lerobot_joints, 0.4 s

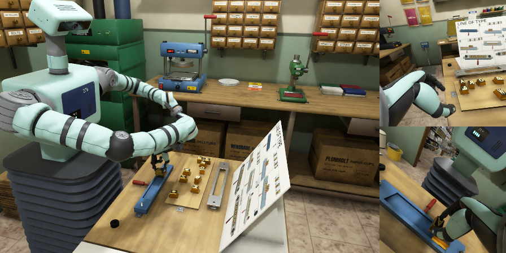R joints 77 7 -69 60 153 -137 -54, 376 36 60, 0 -17 -99, -100 1 0, 10, tips 13 23 104, 13 53 105, 6 37 53. L joints 1 71 -10 127 60 -49 90, 426 287 102, 18 -58 -79, -95 -30 0, 22, tips 12 -15 104, 13 -64 105, 5 -37 62. Torso joints 293. Base. Camera 705 -784 631, -23 89 -40, 97 25 1
{"right_j1.pos": 76.8, "right_j2.pos": 6.5, "right_j3.pos": -68.8, "right_j4.pos": 60.2, "right_j5.pos": 152.9, "right_j6.pos": -137.2, "right_j7.pos": -54.1, "right_grip.pos": 13, "right_thumb_x.pos": 12.9, "right_thumb_y.pos": 22.5, "right_thumb_z.pos": 104.0, "right_index_x.pos": 13.3, "right_index_y.pos": 53.4, "right_index_z.pos": 105.3, "right_middle_x.pos": 5.9, "right_middle_y.pos": 37.4, "right_middle_z.pos": 52.6, "left_j1.pos": 0.5, "left_j2.pos": 70.9, "left_j3.pos": -10.5, "left_j4.pos": 127.0, "left_j5.pos": 59.9, "left_j6.pos": -49.5, "left_j7.pos": 90.2, "left_grip.pos": 28, "left_thumb_x.pos": 12.3, "left_thumb_y.pos": -15.3, "left_thumb_z.pos": 104.3, "left_index_x.pos": 12.6, "left_index_y.pos": -63.6, "left_index_z.pos": 105.1, "left_middle_x.pos": 5.4, "left_middle_y.pos": -37.0, "left_middle_z.pos": 62.2, "t1.pos": 293.1, "forward.pos": 0.0, "left.pos": 0.0, "turn_left.pos": 0.0}

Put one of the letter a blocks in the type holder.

{"right_j1.pos": 76.1, "right_j2.pos": 6.5, "right_j3.pos": -68.6, "right_j4.pos": 59.7, "right_j5.pos": 152.5, "right_j6.pos": -136.7, "right_j7.pos": -54.2, "right_grip.pos": 0, "right_thumb_x.pos": 13.8, "right_thumb_y.pos": 39.0, "right_thumb_z.pos": 99.3, "right_index_x.pos": 15.2, "right_index_y.pos": 37.5, "right_index_z.pos": 100.2, "right_middle_x.pos": 5.9, "right_middle_y.pos": 37.5, "right_middle_z.pos": 52.5, "left_j1.pos": 0.5, "left_j2.pos": 71.0, "left_j3.pos": -10.5, "left_j4.pos": 126.9, "left_j5.pos": 59.9, "left_j6.pos": -49.4, "left_j7.pos": 90.2, "left_grip.pos": 28, "left_thumb_x.pos": 12.3, "left_thumb_y.pos": -15.2, "left_thumb_z.pos": 104.3, "left_index_x.pos": 12.6, "left_index_y.pos": -63.6, "left_index_z.pos": 105.1, "left_middle_x.pos": 5.4, "left_middle_y.pos": -37.0, "left_middle_z.pos": 61.5, "t1.pos": 293.1, "forward.pos": 0.2, "left.pos": 0.1, "turn_left.pos": 0.0}
